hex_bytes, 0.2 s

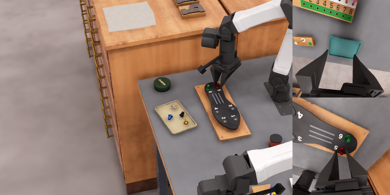R 208 1218 1459, -1 100 0, -73 -1 68, 25. L 207 1160 780, -1 100 4, 20 4 -98, 75. Camera 2048, -4 66 75, 100 6 0

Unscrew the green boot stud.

7F87F28018127F880CA98800800800800800800000
